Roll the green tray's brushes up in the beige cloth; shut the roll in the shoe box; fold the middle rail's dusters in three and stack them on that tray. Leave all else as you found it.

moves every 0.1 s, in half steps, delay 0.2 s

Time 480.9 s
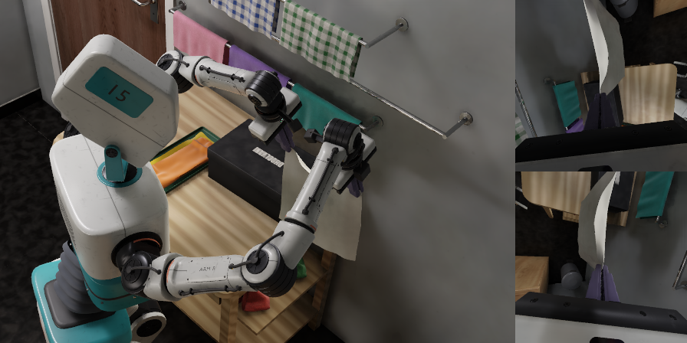C544 R578775522530590532561456566003e524751445 L540775558530590532439544434002e469742584

hold
hold
hold
hold
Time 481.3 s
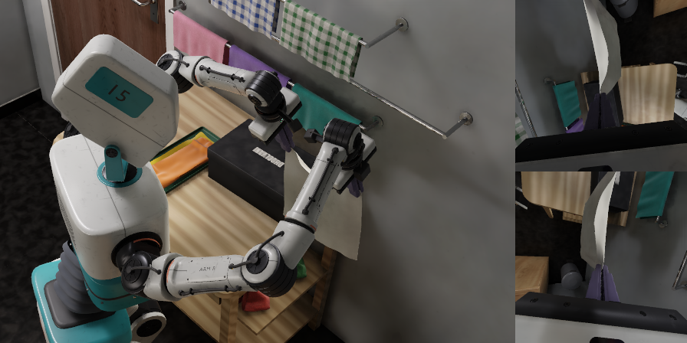C544 R578775522530590532561456566003e524751445 L540775558530590532439544434002e469742584

hold
hold
hold
hold
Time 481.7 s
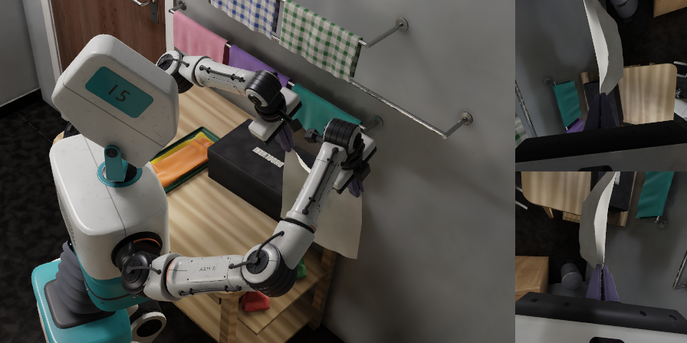C544 R578775522530590532561456566003e524751445 L540775558530590532439544434002e469742584

hold
hold
hold
hold
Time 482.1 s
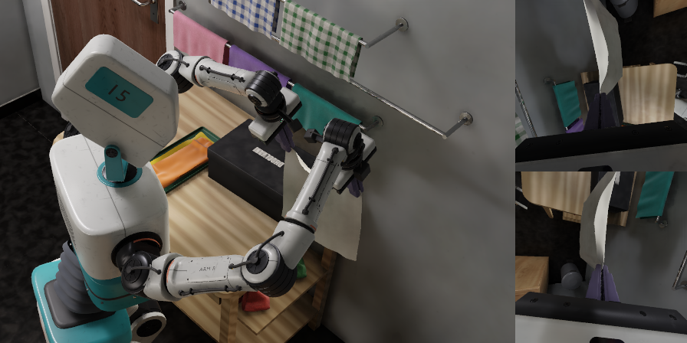C544 R578775522530590532561456566003e524751445 L540775558530590532439544434002e469742584

hold
hold
hold
hold
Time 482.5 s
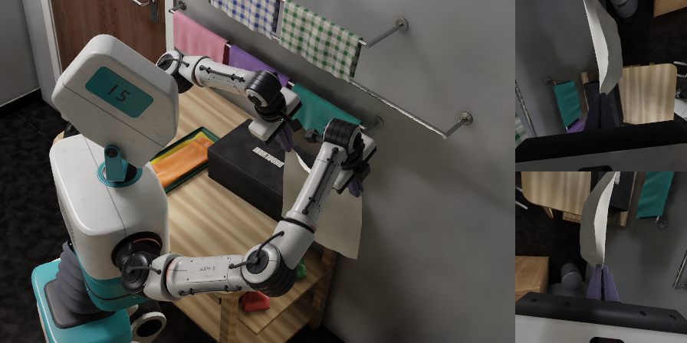C544 R578775522530590532561456566003e524751445 L540775558530590532439544434002e469742584

hold
hold
hold
R488502490497514503500 L504502505499514503500e493496515
R475506479496526506500 L510506509499526503500e489492528
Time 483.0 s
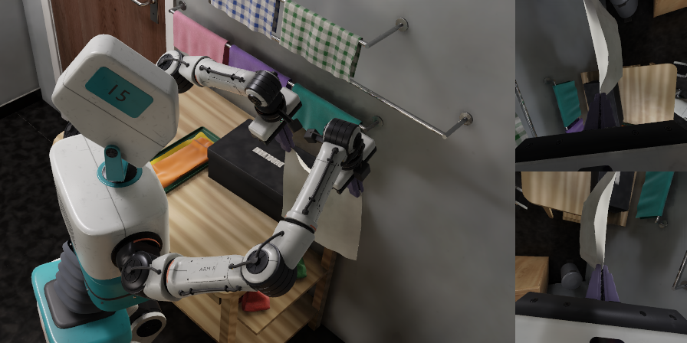C544 R578775522530590532561456566003e524751445 L540775558530590532439544434002e469742584

R470506477494528507500 L511506513499530503500e491496533
R470508477494528507500 L511506511499530503500
R470508482495530508500 L513508512500530504500
R468508482495530508500 L513508512500530504500
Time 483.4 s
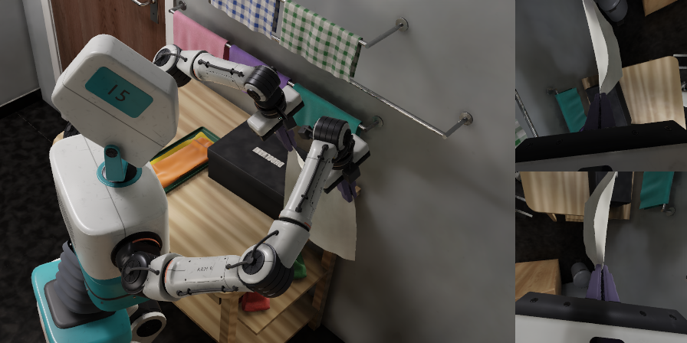C544 R572776518531592522575462554003e522749443 L542776560534591525426542448002e467741591

R465508486497528508500 L514508510499530503500
R463508486497530508500 L514508510501530502500
R463508488497530508500 L514508508501528504500
R462508491497528510500 L514508508501528504500
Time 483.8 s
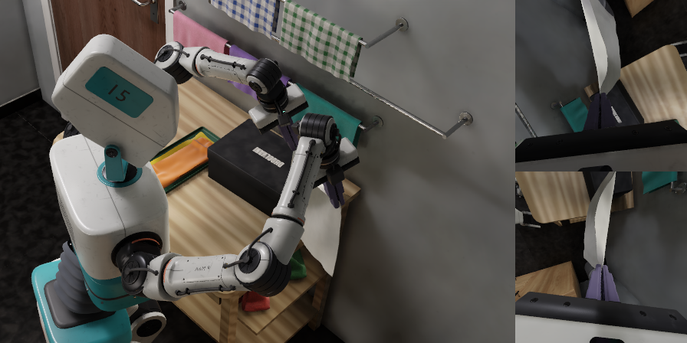C544 R565778514530594513587467536003e521747442 L545778563536592517415540466002e468744597

R463508493497528510500e489484506 L515508507501530504500
R462508495497530510500 L515508505501530504500
R463508497497530510500 L515510505501528502500
R461508498499528509500 L514510503501528502500
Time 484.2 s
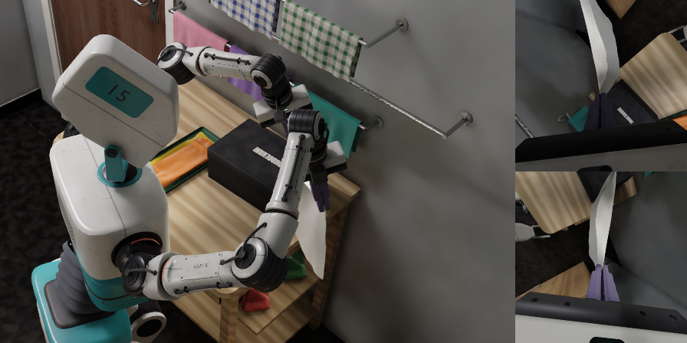C544 R557780512526596504595474516003e519745443 L548780564536593510408537487002e469747600

R461510500499528509500 L516510503501530504500e505508502
R462510501499530509500 L515508501503530503500
R461510504501530508500 L515508501503530503500
R462508506501528508500 L515508501503528503500
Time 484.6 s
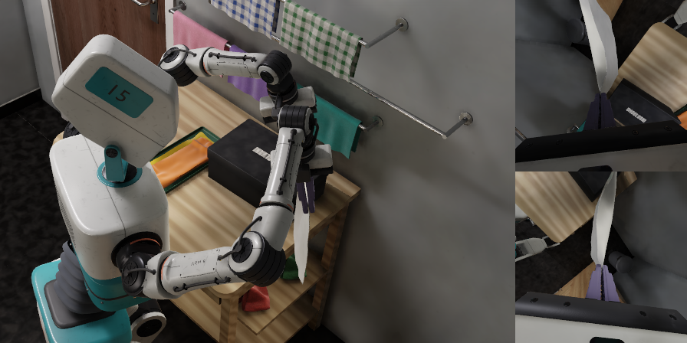C544 R548782512520598498598480494003e518743445 L551782565535593503407535508002e470749601

R462508508501528508500 L516510498503528503500
R461510510501530508500e491486510 L516510496504528500500
R462510512503530507500e490486508 L514510497503530501500
R461508515503528507500e493490509 L511510496503530501500
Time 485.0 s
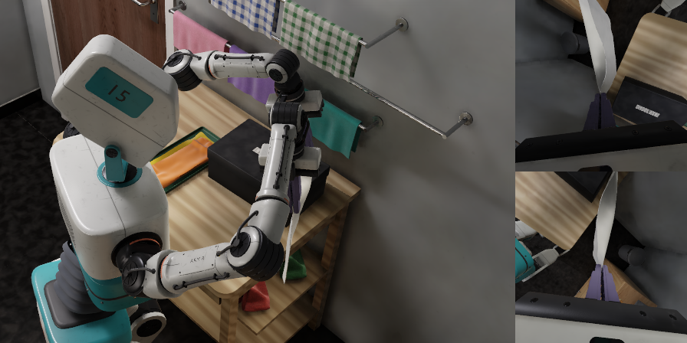C544 R540784514514599495595485473003e517740447 L555784564534594498410533528002e473752600

R462510519504528509500e495490510 L509510496505528502500
R461510521504528509500 L509510496505528502500
R461510521505530507500 L509510495504528500500
R462510523505530507500 L507512495504530500500
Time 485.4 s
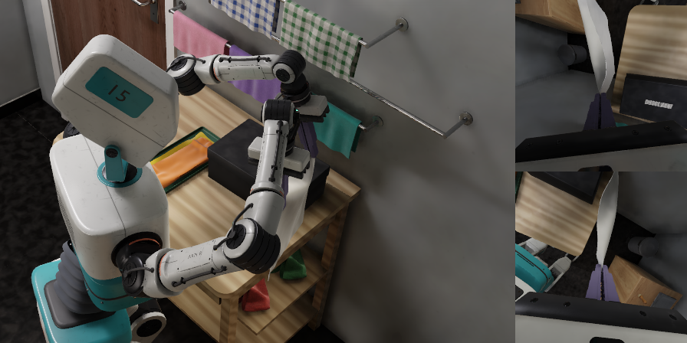C544 R531786517507600495587491452003e515738449 L557786564531595493418530549002e475754598

R460510526505528507500 L507510495504530500500
R462510529505528507500 L504510494505528502500
R463510531505530507500 L502510493505528502500
R463512531507530506500e488486513 L502512493506528500500
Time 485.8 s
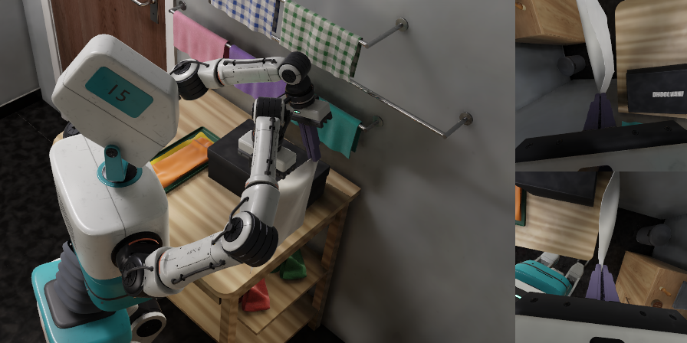C544 R523788523502600497575497434003e514736452 L558788563528596490430527566002e477756595

R463512533507528506500 L500512494506528500500
R465510537507528506500 L497510493504530500500
R467510538508530503500e499496515 L497510493504530500500
R467512538508530503500e506502515 L497512493504528499500
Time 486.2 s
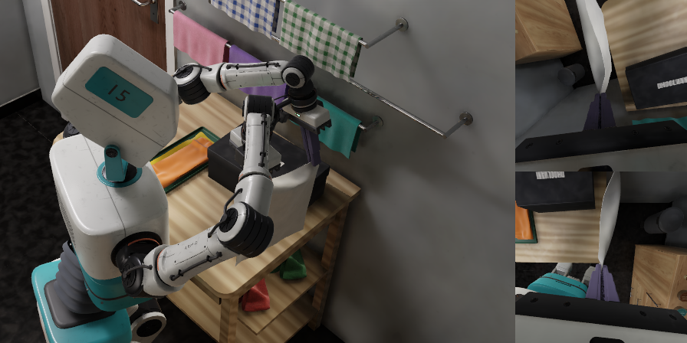C544 R515790530498600501558502419003e512733455 L558791561525596488447524581002e478758594

R467512538508528503500e504500518 L494512489506528498500
R471510537506526504500e504500518 L493512492506526498500
R481506524505516502500 L494506496502516499500
R495502508503506501500 L497502499500506500500
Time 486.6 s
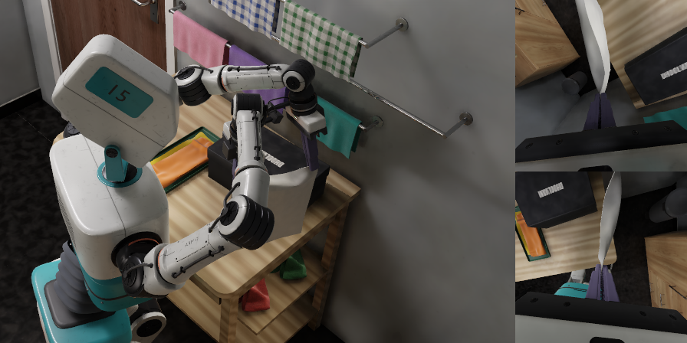C544 R508793538497600507539508408003e513733459 L557793559524596487465521591002e478759595

L500500500
hold
hold
hold
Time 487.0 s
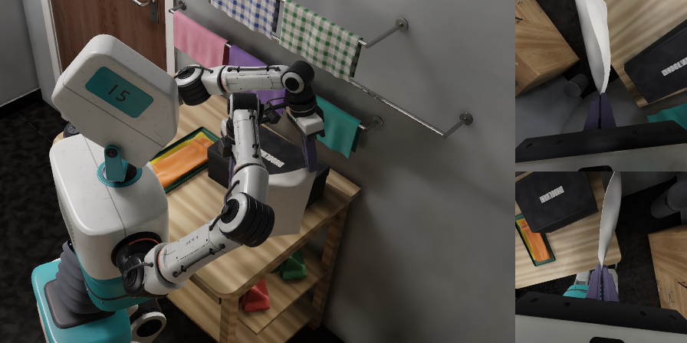C544 R507793540496600508537509407003e513733459 L557794559523596487468521592002e478760596

hold
hold
hold
B495500498
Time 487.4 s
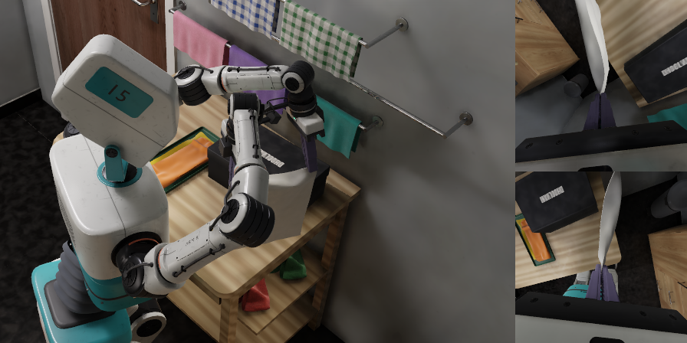C544 R507793540496600508537509407003e513733459 L557794559523596487467521592002e478760596

B486500493
R497500499 B474500487
B462501481
B452501475
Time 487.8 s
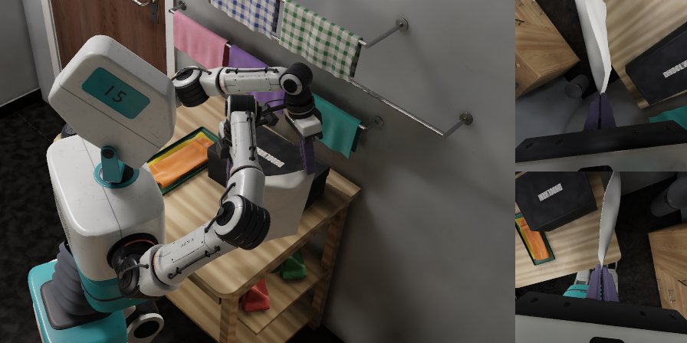C544 R503793536496600508535509407003e506733455 L553794554523596486469521593002e475760592

B444501471
L499498498 B439502469
B436502468
B437502468
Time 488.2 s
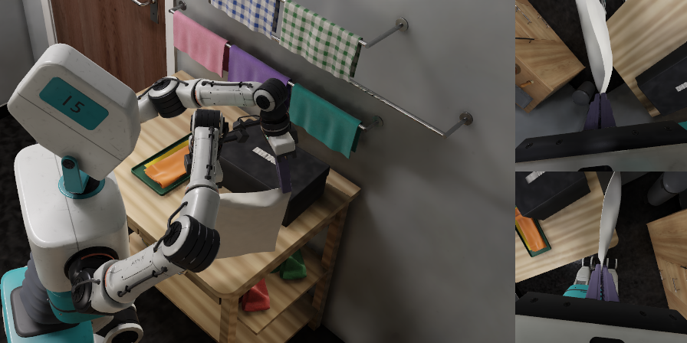C544 R483793519497600508527509404003e479733439 L534794533522596484477521595002e459760578

B439502469
R502500499 B444502471
B452501475
B461501480
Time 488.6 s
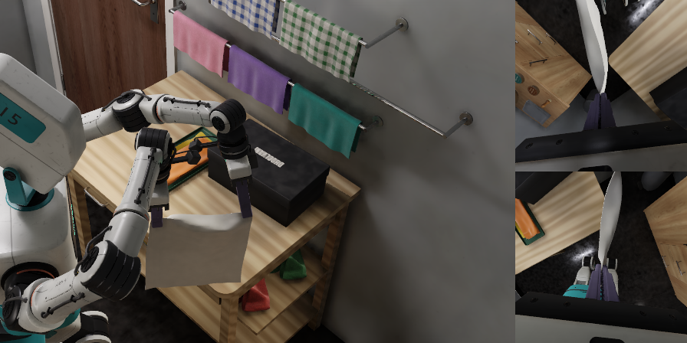C544 R457793503498600509518509402003e447733424 L510793513520596482486521597002e440760564

B472500485
L501502504 B484500491
B495500499
R503502503 B500500507
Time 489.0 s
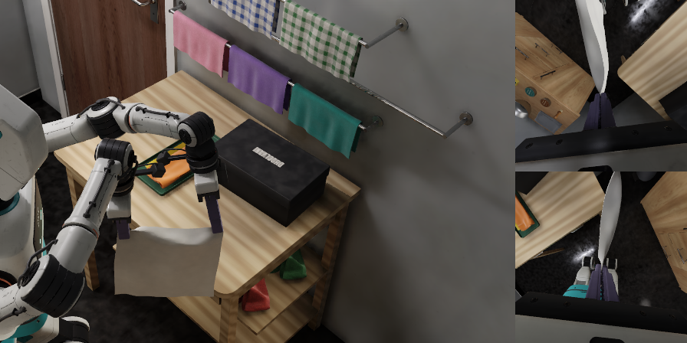C544 R445793496499600509513509401003e431733417 L497793503520596482491521597002e430760558

L503502501 B501500516
B500500525
L498498501 B499500533
B499500541
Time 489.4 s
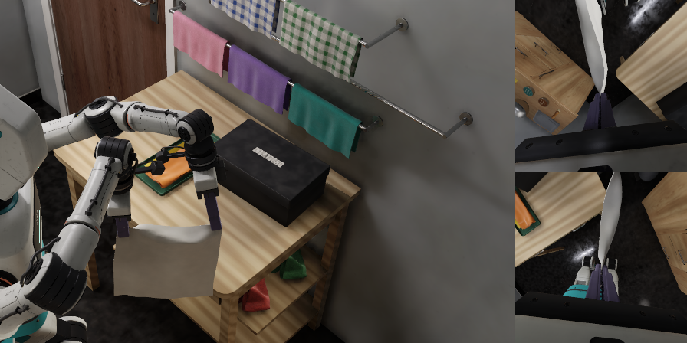C544 R445793500498600509517509402003e434733421 L497794509520596482487521597002e428760561

B500500550
L501500502 B500500557
R501500502 B500500563
L499500503 B500500568
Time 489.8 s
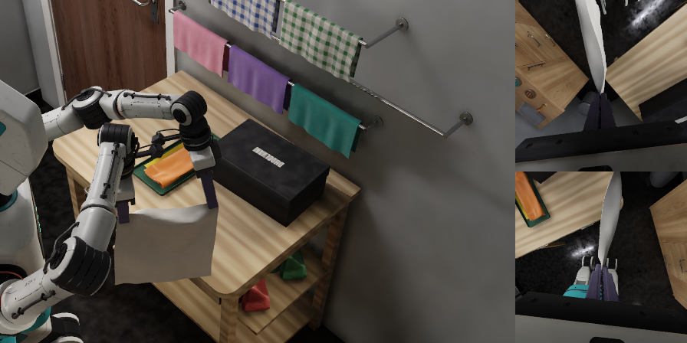C544 R443793513497600508531509405003e444733432 L494794529523596485473521594002e417760570

R498500501 B500500573
B500500576
B500500579
L500500500501498502500 B500500581
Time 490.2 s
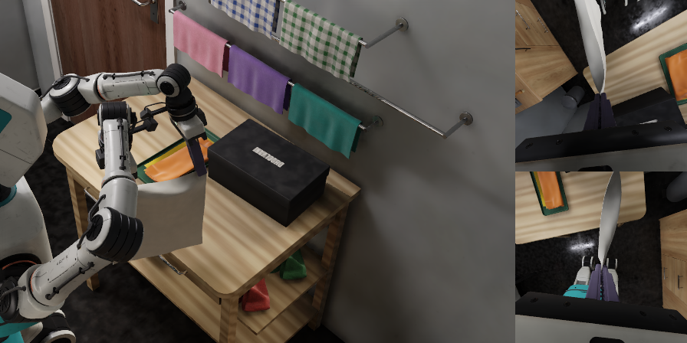C544 R437793531495600507551509415003e456733452 L483794558525596490453521586002e399760581

B500500581
B500500581
B500500579
B500500577
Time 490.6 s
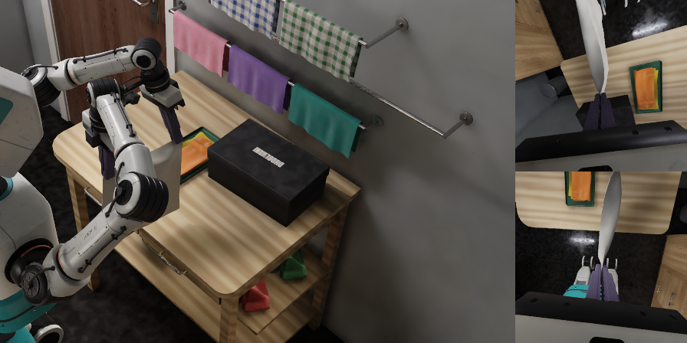C544 R426793548494600506571509430003e463733477 L464794586526596497433520571002e378760588

L499500498 B500500573
B500500568
B500500562
B500500556
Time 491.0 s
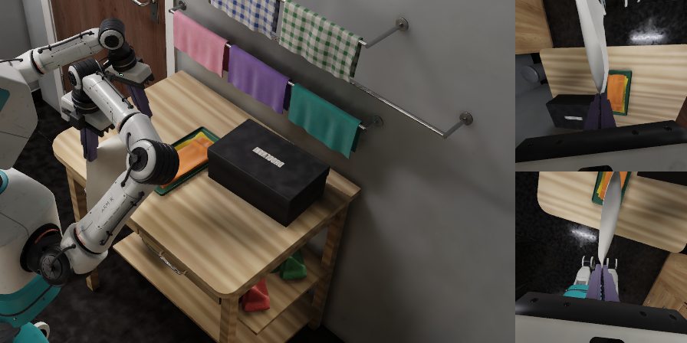C544 R413793562492600504585509447003e465733501 L441794607526596503419520554002e356760589

B500500550
L502500499 B500500542
B500500533
B500500525
